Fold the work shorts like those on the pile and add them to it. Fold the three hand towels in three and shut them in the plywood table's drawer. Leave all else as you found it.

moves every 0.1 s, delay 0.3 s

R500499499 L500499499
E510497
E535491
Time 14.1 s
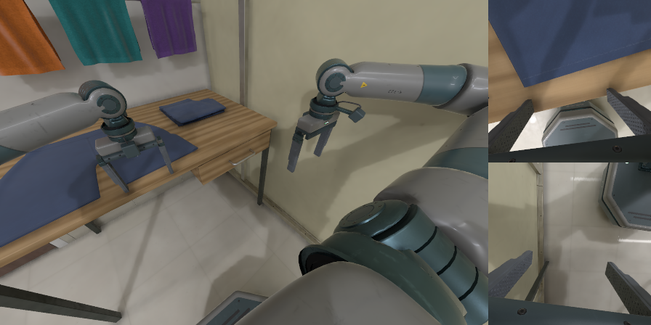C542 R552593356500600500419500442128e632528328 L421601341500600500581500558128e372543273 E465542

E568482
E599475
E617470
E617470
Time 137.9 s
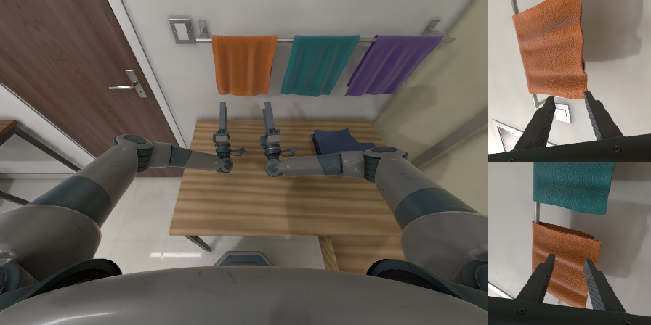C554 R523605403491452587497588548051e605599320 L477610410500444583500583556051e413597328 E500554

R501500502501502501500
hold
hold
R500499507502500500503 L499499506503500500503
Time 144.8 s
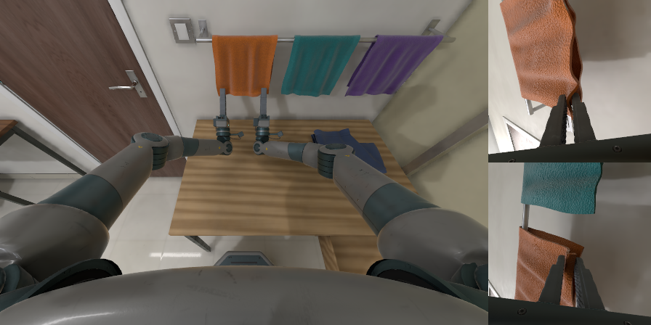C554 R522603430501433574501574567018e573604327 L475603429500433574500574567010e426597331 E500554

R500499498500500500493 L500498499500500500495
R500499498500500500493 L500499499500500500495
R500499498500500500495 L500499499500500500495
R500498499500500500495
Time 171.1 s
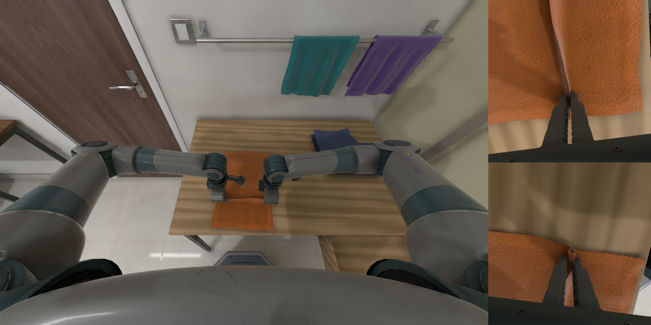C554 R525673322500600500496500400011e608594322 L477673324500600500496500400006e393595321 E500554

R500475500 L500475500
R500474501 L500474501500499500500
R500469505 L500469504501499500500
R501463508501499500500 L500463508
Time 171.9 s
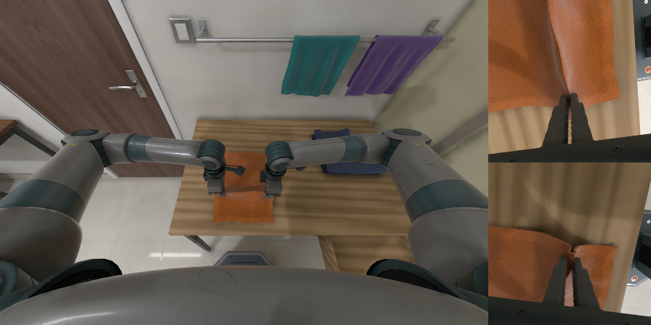C554 R525657324500600500496500400011e609585325 L476657325500600501497501400006e392586325 E500554

R500456511501500499500 L500457510
R500457511502499499500e499468509 L500457511501500500500
R500458510 L501458511502500500500
R500460510502499500500 L500459510
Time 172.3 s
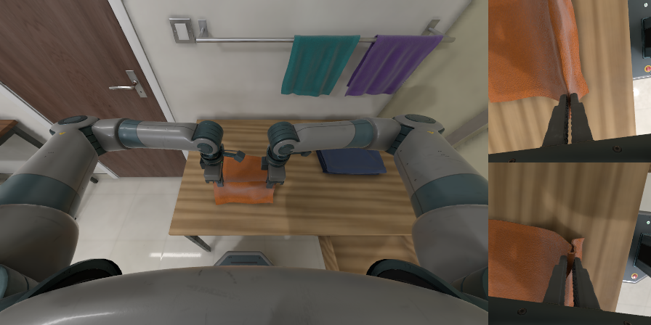C554 R525642328500600502497502400011e609575328 L476642329500600502498502400005e392577328 E500554

R500461510 L501460509502499500500
R501461511502500500500 L500461510
R501461512 L500461510502499500500
R500461511502500500500 L500461510
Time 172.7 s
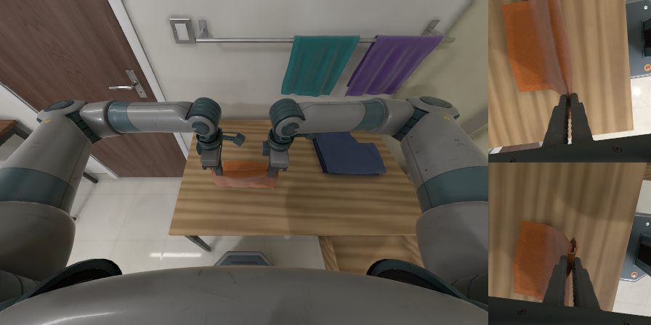C554 R525628332500600504498504400011e609565331 L476628333500600504498504400005e392567330 E500554

R500461511 L500461510502500500500
R500461510502499500500 L500461510502500500500
R500461511502499500500 L500461510502499500500e502467503
R500463510 L500463509e500458500
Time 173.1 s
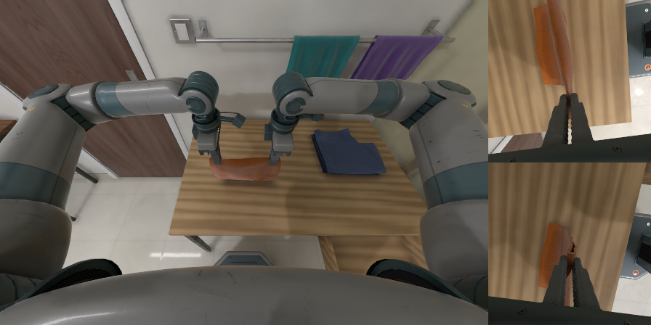C554 R525616336500600506498506400011e609556332 L476616336501600506499506400005e392559332 E500554

R500473507 L500474506e499465499
R500486502501500500500 L500486502501500500500
L500496500
hold
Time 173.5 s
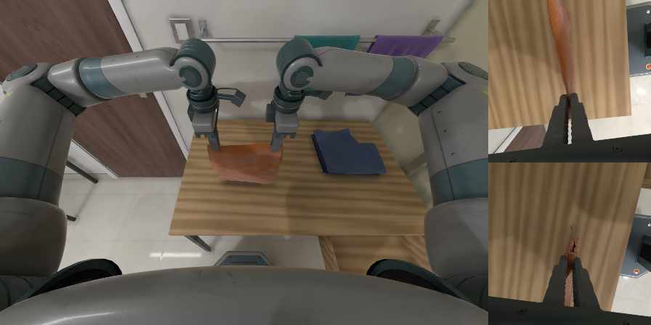C554 R525601340500600508499508400011e608547332 L476601340500600508499508400005e393547333 E500554

hold
hold
hold
hold
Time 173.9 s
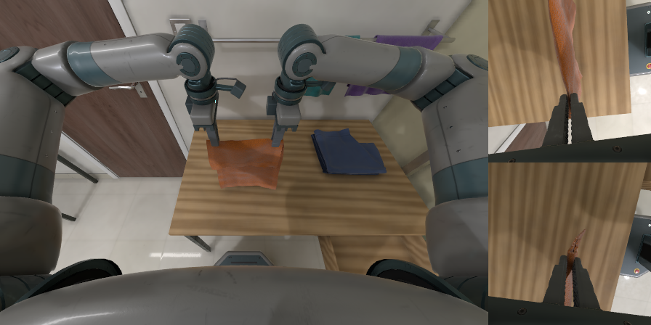C554 R525598341500600509499509400011e608545333 L476598341500600509499509400005e393542333 E500554

hold
hold
hold
hold
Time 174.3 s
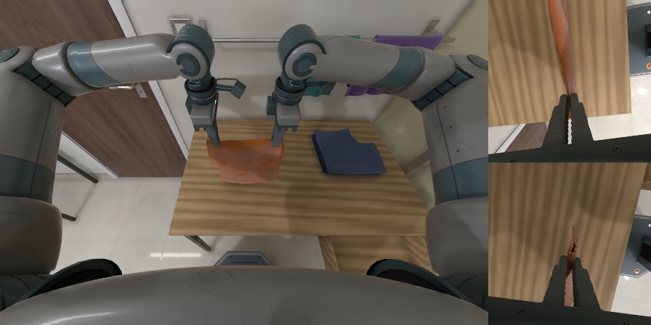C554 R525598341500600509499509400011e608545333 L476598341500600509499509400005e392542332 E500554

hold
hold
hold
hold
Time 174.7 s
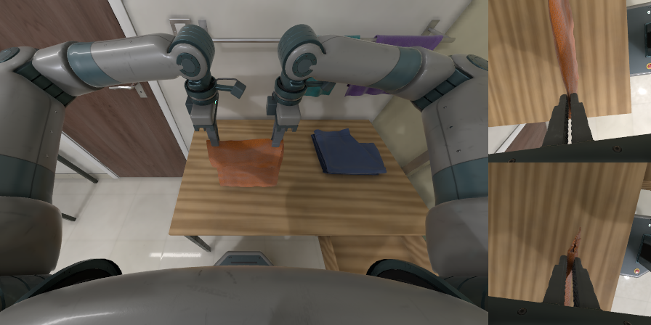C554 R525598341500600509499509400011e608545333 L476598341500600509499509400005e393542332 E500554

hold
hold
hold
hold
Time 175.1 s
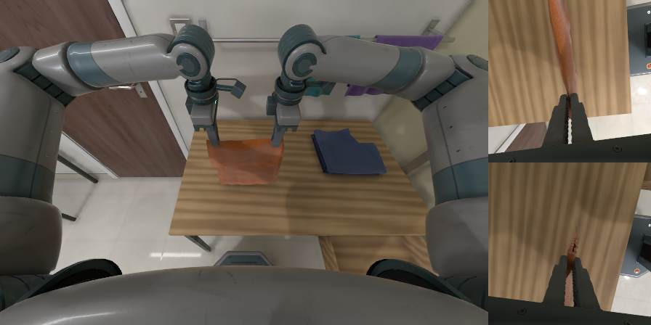C554 R525598341500600509499509400011e608545333 L476598341500600509499509400005e393542332 E500554

hold
hold
hold
hold
